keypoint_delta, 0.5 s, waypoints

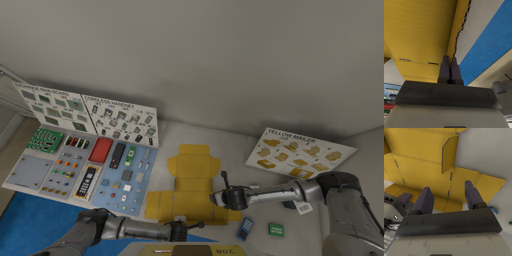R 135 806 -57, -27 96 -1, 93 26 26, 67. L -56 860 -189, -1 100 0, -2 0 -100, 3. Base. Head 0 69. Camera 920, 0 93 36, 100 0 0

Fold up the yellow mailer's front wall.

R521498429500501451515502542 L501516571499472411499486398 B500500500 E501500
